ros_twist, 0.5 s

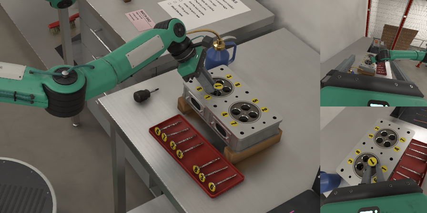R 815 61 124, 62 -9 -78, -13 -99 0, 14. L 594 294 381, 71 -68 -16, -69 -72 -1, 110. Camera 784 -1118 1150, -7 72 -69, 99 12 3

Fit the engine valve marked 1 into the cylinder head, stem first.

right_twist: {linear: {x: -0.024, y: 0.004, z: 0.008}, angular: {x: 0.05, y: 0.34, z: -0.01}}
right_gripper: {position: 0.050}
left_twist: {linear: {x: 0.000, y: 0.000, z: 0.000}, angular: {x: 0.00, y: 0.00, z: 0.00}}
left_gripper: {position: 0.110}
